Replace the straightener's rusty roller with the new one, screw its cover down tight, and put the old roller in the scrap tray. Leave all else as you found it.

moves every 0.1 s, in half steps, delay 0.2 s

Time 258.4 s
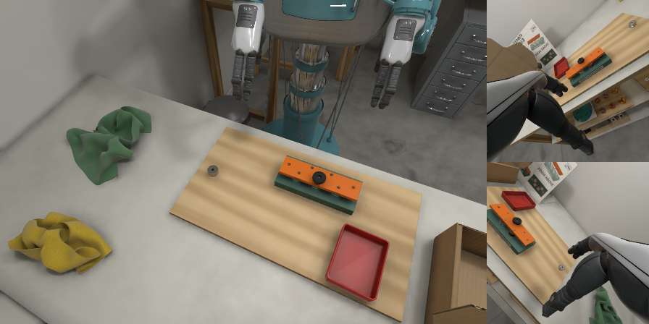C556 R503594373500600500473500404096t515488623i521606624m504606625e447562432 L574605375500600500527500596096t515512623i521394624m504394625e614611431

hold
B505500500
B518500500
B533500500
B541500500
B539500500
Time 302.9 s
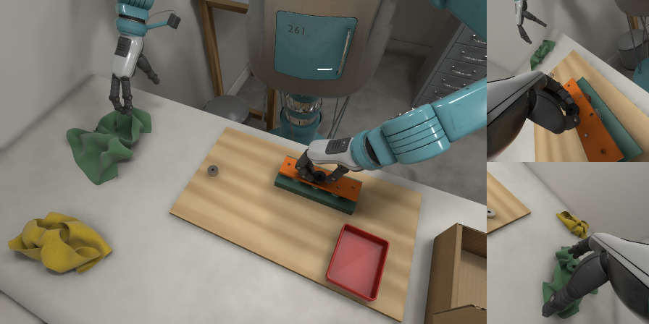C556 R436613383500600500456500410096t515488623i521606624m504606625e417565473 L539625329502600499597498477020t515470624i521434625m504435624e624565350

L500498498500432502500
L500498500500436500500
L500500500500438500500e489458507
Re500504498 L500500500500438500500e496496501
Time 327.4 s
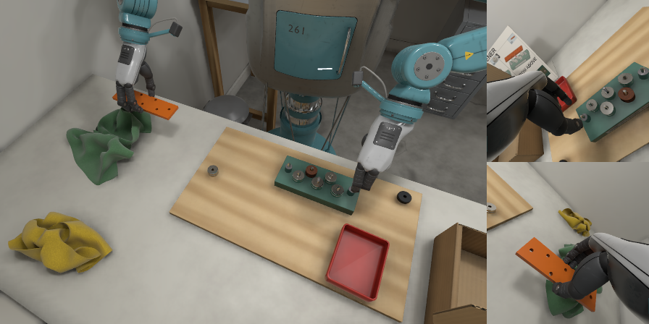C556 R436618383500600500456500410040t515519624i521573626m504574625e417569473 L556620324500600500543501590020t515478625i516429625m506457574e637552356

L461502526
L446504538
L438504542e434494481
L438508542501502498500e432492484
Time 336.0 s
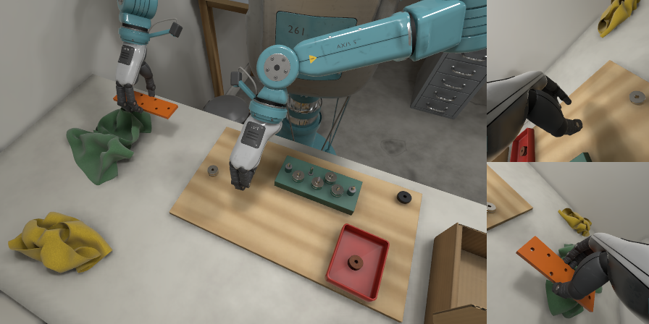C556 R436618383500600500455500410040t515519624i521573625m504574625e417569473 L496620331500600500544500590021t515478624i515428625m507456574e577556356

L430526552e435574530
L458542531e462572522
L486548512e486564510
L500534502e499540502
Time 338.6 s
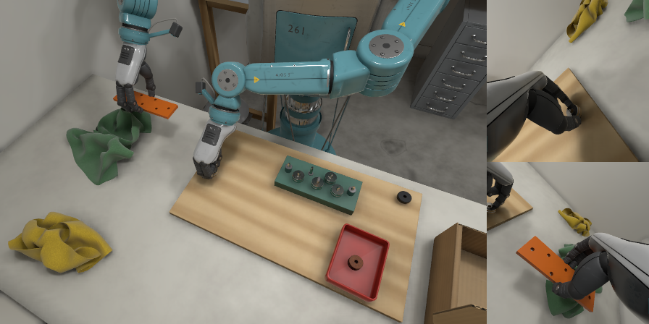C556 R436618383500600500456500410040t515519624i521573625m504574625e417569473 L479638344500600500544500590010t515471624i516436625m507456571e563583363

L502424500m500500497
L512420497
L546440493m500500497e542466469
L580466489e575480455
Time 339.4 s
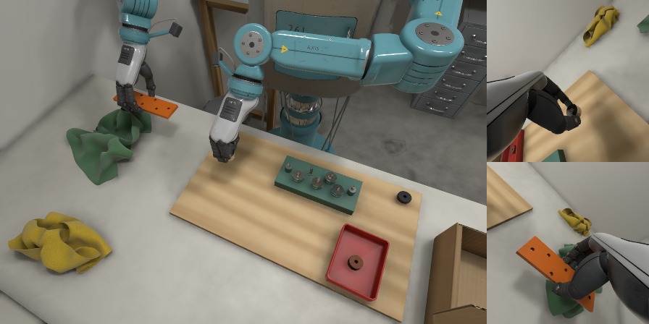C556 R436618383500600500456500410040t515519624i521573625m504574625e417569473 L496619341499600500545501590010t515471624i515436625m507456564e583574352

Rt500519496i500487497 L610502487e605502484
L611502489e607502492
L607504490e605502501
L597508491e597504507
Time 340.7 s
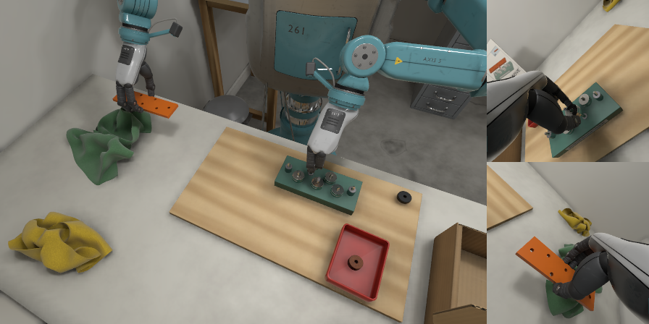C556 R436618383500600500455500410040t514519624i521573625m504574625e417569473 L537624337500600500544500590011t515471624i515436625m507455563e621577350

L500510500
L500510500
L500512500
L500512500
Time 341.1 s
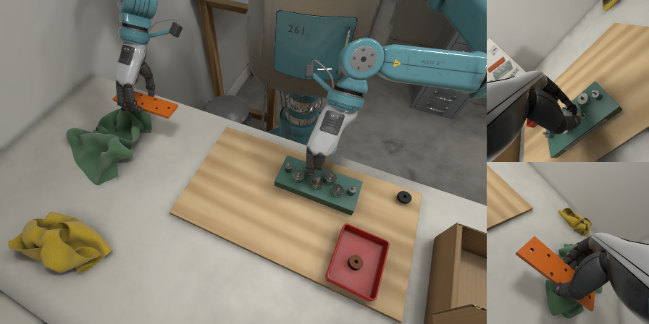C556 R436618383500600500456500410040t514519624i521573625m504574625e417569473 L536626337500600500544500590011t515471624i515436625m507455563e621578350

L500512500
L500510500
L500510500
L500512500
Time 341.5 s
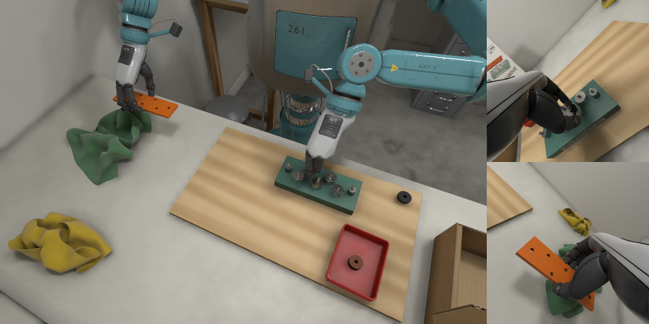C556 R436618383500600500456500410040t514519624i521573625m504574625e417569473 L536628337500600500544500590011t515471624i515436625m507455563e621579350

L500512500
L502512500
Rt503519496i499487497m501493498 L501510498
L500510498
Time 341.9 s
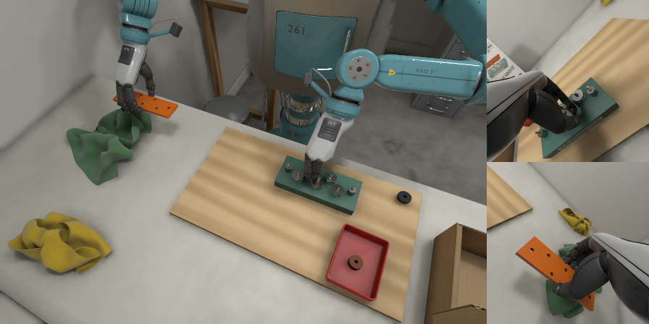C556 R436618383500600500456500410040t514519624i521573625m504574625e417569473 L536631337500600500545500590011t515471624i515436625m507455563e621581350

hold
hold
hold
Lt500494499i501505499
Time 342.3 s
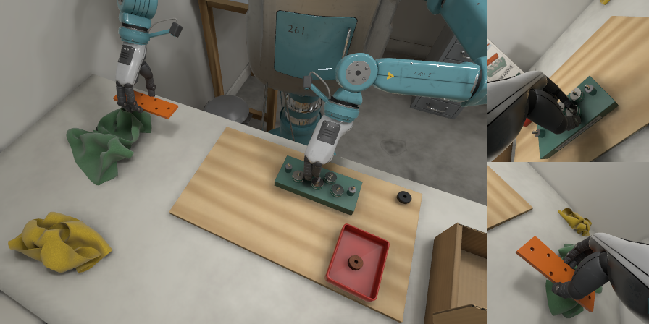C556 R436618383500600500455500410040t515519624i521573625m504574625e417569473 L536632337500600500544500590011t515471624i515436625m507455563e621582350

Lt500501500i500501500
Li500499500
L502502500t500501500i500498500
Lt500502500i500498500
Lt500502500i500497500
Lt500503500
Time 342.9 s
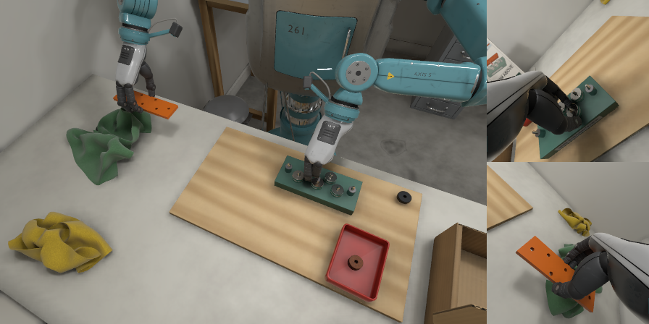C556 R436618383500600500456500410040t515519624i521573625m504574625e417569473 L537632337500600500544500590014t515474624i515434625m507455563e621582350

Li500498500m500501504
Lt500502500i500498500m500501506
hold
Li500498500m499500506
Lm499500506
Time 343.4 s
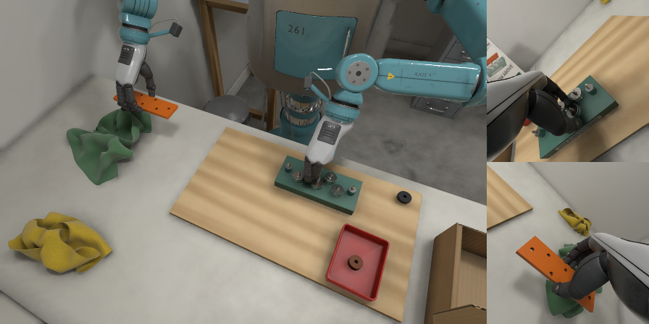C556 R436618383500600500455500410040t515519624i521573625m504574625e417569473 L536632337500600500544500590018t515476624i515431625m507456568e621582350

L498492500
L498476500
R515500492 L500460500e499472496
R542500479 L500448500
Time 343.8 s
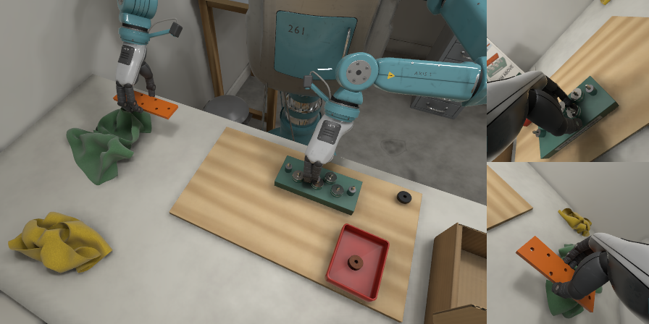C556 R436618383500600500455500410040t515519624i521573625m504574625e417569473 L536630337500600500544500590019t515477624i515429625m506457574e621581350

R571498464t500520496m500494499 L517450494500506500500
R590498455e492498393 L548462484500518500500
R599498449 L577478477500526500500
R603496448 L593492475500530500500
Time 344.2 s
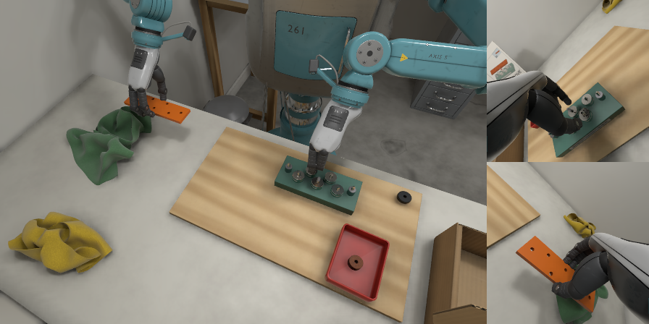C556 R449618377501600500455501410040t514519624i521573625m504574626e415570457 L541620336500600500550500587019t515477624i515429625m506457574e627575351

R601498450 L596500472500530500500
R601498450e538496369 L596504472500530500500
R601498449e553494372 L596504472500530500500
R601498449e560496382 L598502472500528500500
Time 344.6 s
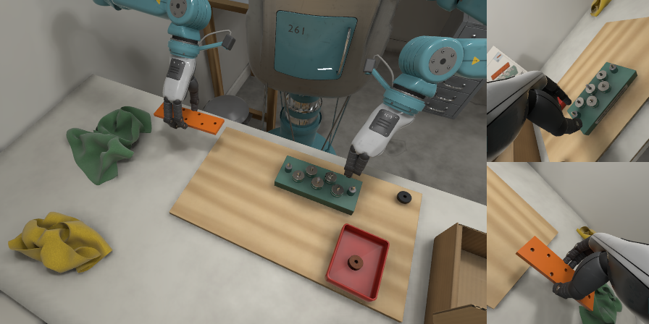C556 R471617366500600500455500411040t514519624i521573625m504574626e421569429 L561619330500600500567500574019t515477624i515429625m506457574e650574361

R601498449t503519496m500493498e568498393 L596504472500528500500
R601498450e579500400 L590512474500530500500
R601498450e587500409 L569524481500526500500
R601498449e590500420 L535540491500522498500
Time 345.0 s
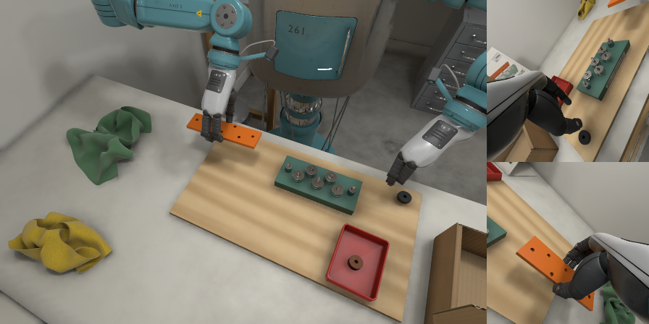C556 R492617355500600501455501411040t515519624i521573625m504574625e436569405 L581621324499600500582501558019t515477624i515429625m506457574e664573374

R599498449e591498432 L510540498500514498500
R599498451e593498442 L500522500
R601498450e599500449
R601498449e601500457
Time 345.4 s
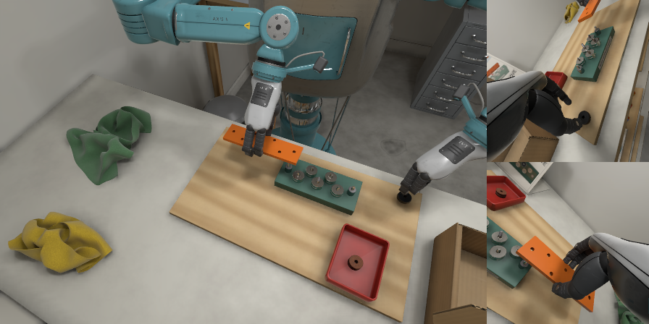C556 R514617344500600501455501411040t515519624i521573625m504574625e456568390 L585627323500600499587500549019t515477624i515429625m506457574e665574376

R597502449e601500465
R591506453
R570518464
R535534483
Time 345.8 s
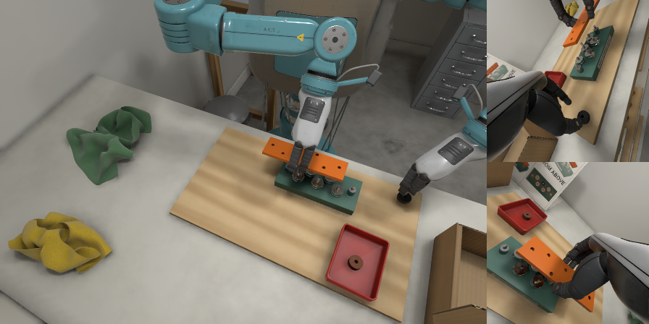C556 R535617333500600501455501411040t515519624i521573625m504574625e477569382 L585627323500600500587500549019t515477624i515429625m506457574e665575376

R507534494
R498520499
hold
hold
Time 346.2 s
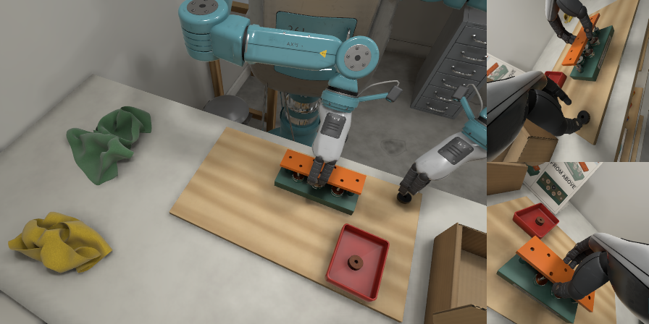C556 R539623331500600500455500411040t515519624i521573625m504574625e482572381 L585627323500600499587500549019t515477624i515429625m506457574e665575376

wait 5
Lt500502501i500499501m500500502
Rt500520496 Lt500509502i501490502m500499512
Lt500521502i502479502m499489532
Lt500529499i505474500m498460547
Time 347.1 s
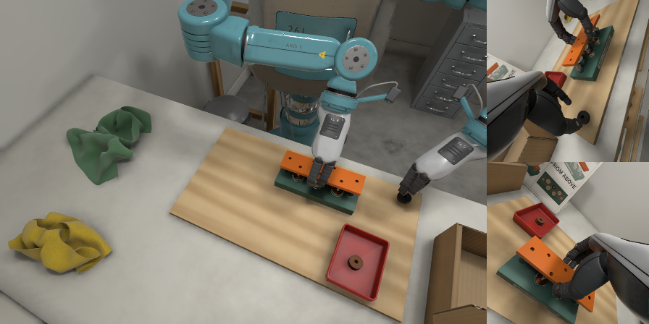C556 R539623331500600500456500410040t515519624i521573625m504574625e482572381 L585627323500600500587500549021t515478625i515428626m506457575e665575376

Lt500527497i504478498m500442539
Li507485497m501453520
Lm502471503
Lm501488499
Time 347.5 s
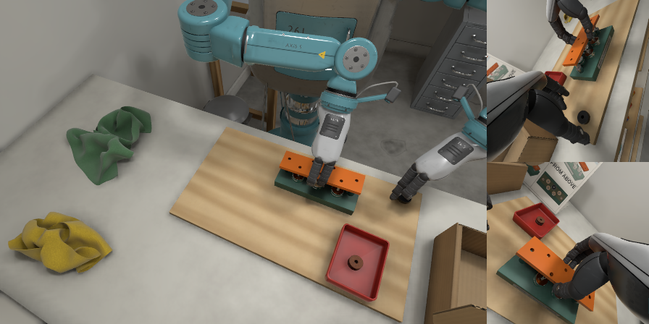C556 R539623331500600500455500410040t514519624i521573625m504574625e482572381 L585627323500600500587500549086t515508624i520400626m505413626e665575376

hold
hold
hold
R500500500500500502500t502520496
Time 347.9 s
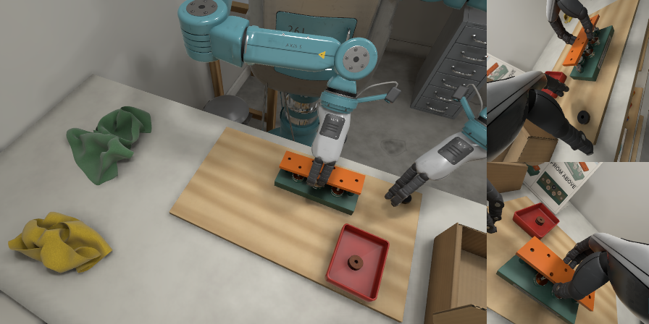C556 R539623331500600500455500410040t514519624i521573625m504574625e482572381 L585627323500600499587500549096t515512623i524396625m506394625e665575376

R501504498503504503500
R501506498
R500510500
R498510500
R500510500
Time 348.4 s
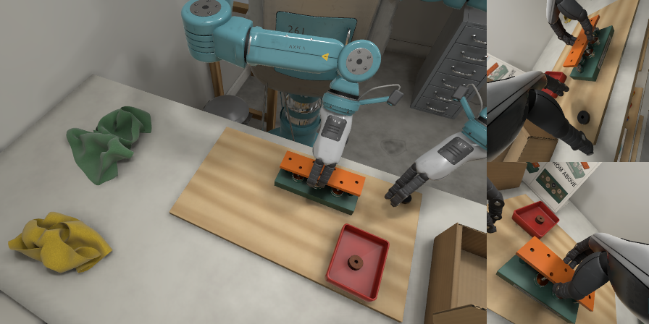C556 R540624331499600502454501411040t514519624i521573625m504574625e484573381 L586627323500600500587500549096t515512623i524396625m506394625e665575376

R500510500
R500512500
R500510500
R500510500
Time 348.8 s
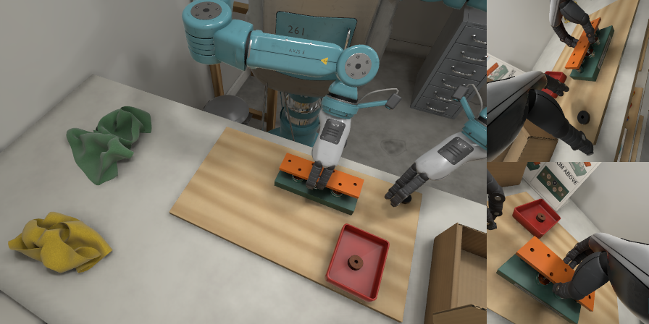C556 R539626331499600502454501411040t514519624i521573625m504574625e484574381 L585627323500600499587500549096t515512623i524396625m506394625e665575376

R500510500
R500510500
R500508500
Rt503520496
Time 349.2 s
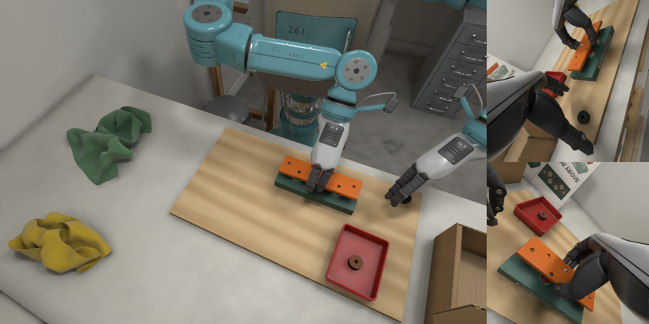C556 R539629331499600502454501411040t514519624i521573625m504574625e484575381 L585627323500600499587500549096t515512623i524396625m506394625e665575376

hold
hold
Rt502514498i500491499m500495499 Lt500492502i500503501m500503500
Rt500504500i500497500m500499500 Lt500487502i500509501m500509500
Rt500499500i500501500m500501500 Lt500485501i500512500m500512500
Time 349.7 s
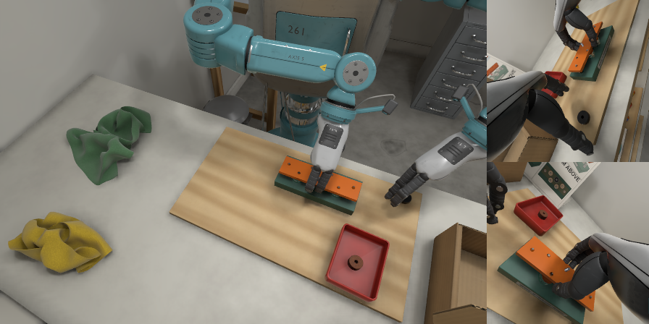C556 R539629331499600502454501411040t515519624i521573625m504574625e484576381 L585627323500600499587500549096t515511623i524396625m506394625e665575376

Rt500499500i500501500m500502500 Lt500489500i500510500m500512500
Rt500499500i500502500m500502500 Lt500491499i500509499m500512500
Rt500498500i500502500m500503500 Lt500489500i500511500m500512500
Rt500494500i500507500m500506500 Lt500487500i500511500m500512500
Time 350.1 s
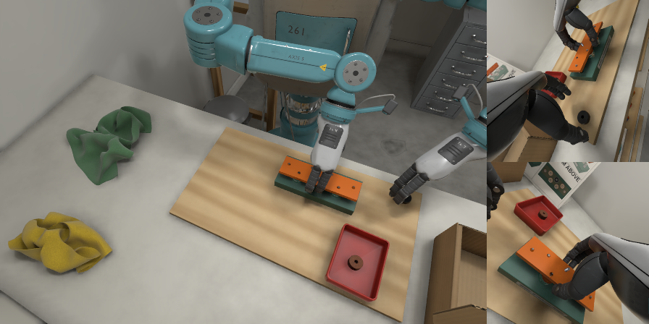C556 R539629331499600502454501411044t514516625i521575625m504576626e484576381 L585627323500600499587500549071t515495625i524410626m506409625e665575376

Rt501492500i500509500m500508500 Li500511500m500512500
Rt501494500i500507500 Lt500497500i500501500m500501500
Lt501493499i500503499m500503499
Lt500498500i500503500m500503500
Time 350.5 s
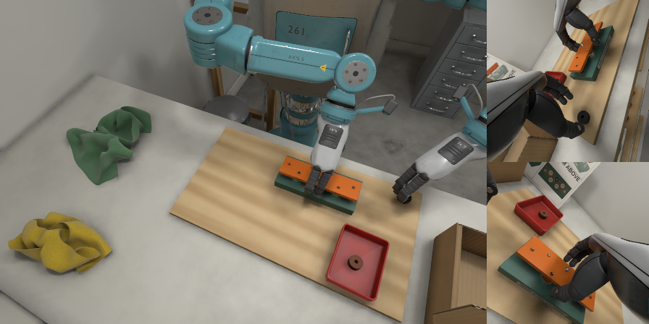C556 R539629331499600502454501411059t515510625i521583625m504583626e484576381 L585627323500600499587500549046t515483625i524422626m506422625e665575376

Li500504500m500504500
Lt500494499i500506500m500506499
Lt500499500i500501500m500501500
Lt500502500
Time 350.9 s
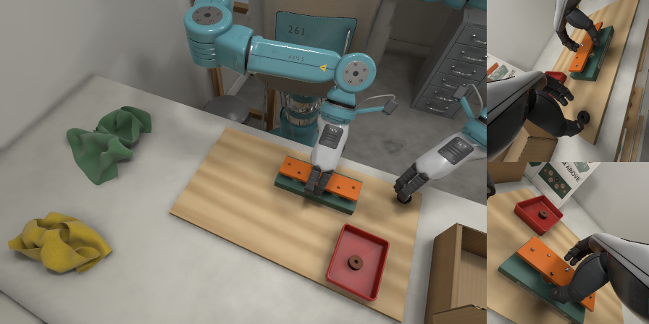C556 R539629331499600502454501411060t515509625i521584625m504584626e484576381 L585627323500600499587500549040t515480624i524425625m506425625e665575376

hold
R500496500 Lt500503500
R500476500
R496454501e496468499
R489436505
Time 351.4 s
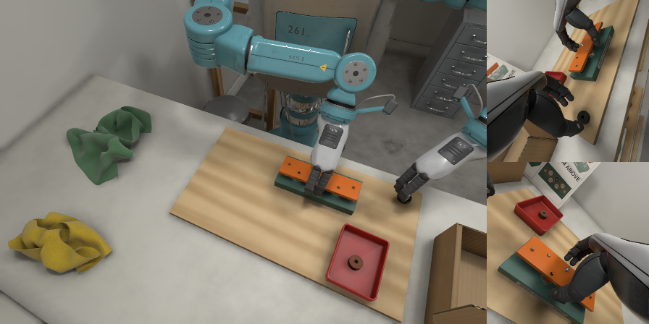C556 R539629331499600502454501411060t515509625i521584625m504584626e484575381 L585627323500600500587500549041t515482624i524425625m506425625e665575376

R474432513
R443454528
R413482542
R401496549e397496532
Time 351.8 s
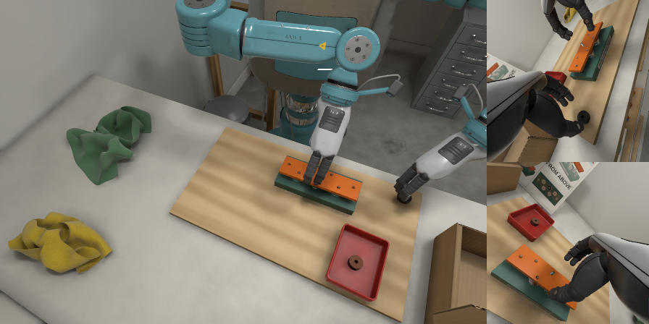C556 R535616333499600501454501411060t515509625i521584625m504584626e476568382 L586627323500600499587500549042t515482624i524425625m506425625e665575376

R401500551e400494539
R403500551
R401500551
R401500549
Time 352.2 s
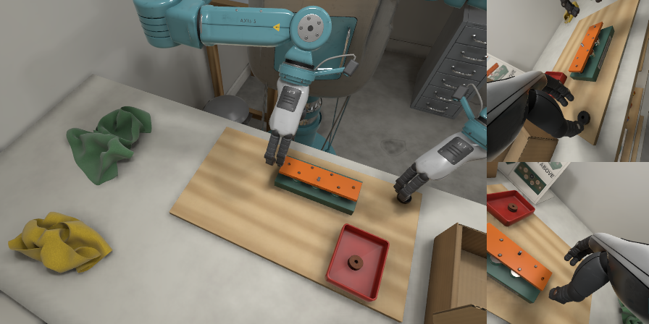C556 R515614343499600501454500411060t515509625i521584625m504584626e455567390 L585627323500600499587500549042t515482624i524425625m506425625e665574376

R401500549
R401500549e417496580
R401498551e421494589
R403498551e427496598
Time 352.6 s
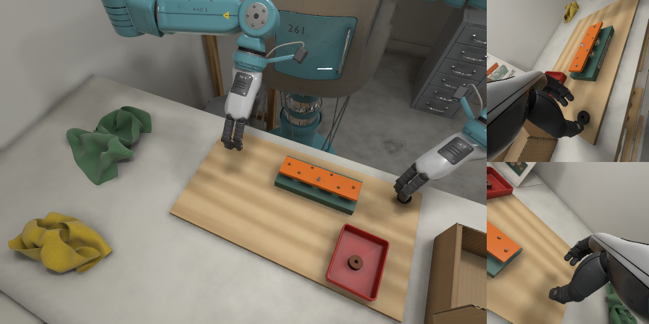C556 R494614354499600501454500411060t515509625i521584625m504584626e435568405 L585627323500600500587500549042t515482624i524425625m506425625e665574376

R403498549
R401498549
R401500549
R403500549
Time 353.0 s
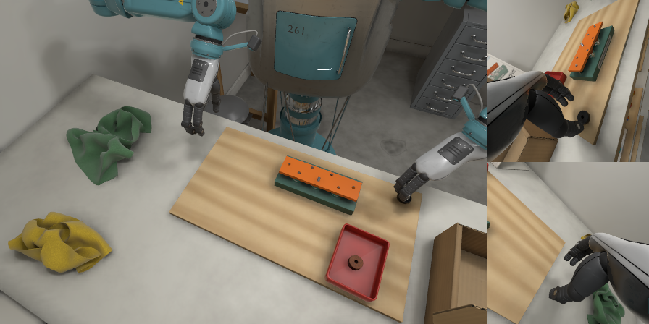C556 R473614364499600501454501411060t515509625i521584625m504584626e421568428 L585627323500600499587500549042t515482624i524425625m506425625e665574376

R403498551
R403498551
R405498548
R419498540
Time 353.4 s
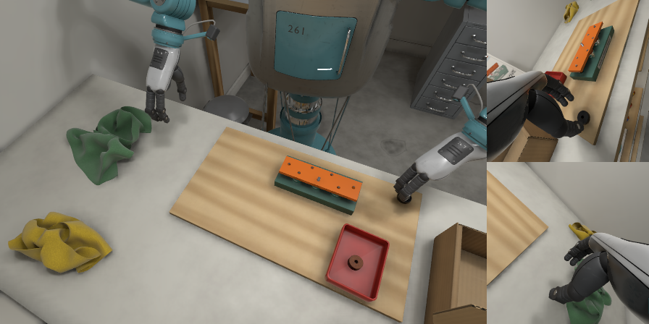C556 R452613375499600501454501411060t515509625i521584625m504584626e415569456 L585627323500600500587500549042t515482624i524425625m506425625e665574376

R439498529 L500500500
R469500516
R491500504
L500500500
